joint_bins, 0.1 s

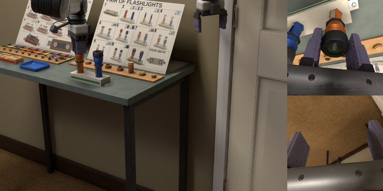R joints -48 3 0 132 0 -84 0, 104 -251 207, 0 -3 -100, 4 -100 3, 94. L joints -15 21 -22 104 14 -83 123, 269 230 123, -1 0 -100, 99 14 -1, 39. Torso joints 760. Base. Camera -1505 541 609, 89 -29 -36, -31 -95 -1

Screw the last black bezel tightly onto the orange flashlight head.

128 128 128 128 128 128 128 255 130 132 123 128 130 129 118 0 128 128 128 128
